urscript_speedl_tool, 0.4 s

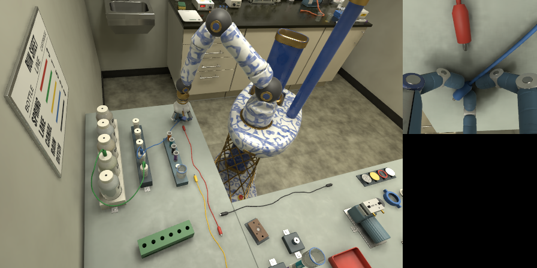R 1 906 899, 0 100 8, -94 -2 33, 17, tips 0 -17 133, 14 9 132, -14 8 133. Base. Camera 1706, 10 74 66, 99 -13 0

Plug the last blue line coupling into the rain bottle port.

speedl(in_tool([0.000, 0.000, 0.000, 0.00, 0.00, 0.00]), a=5)
rq_move(228)
set_thumb([0.000, -0.007, -0.001])
set_index([-0.011, -0.008, -0.002])
set_middle([-0.008, 0.003, -0.001])
set_base([0.000, 0.000, 0.000])
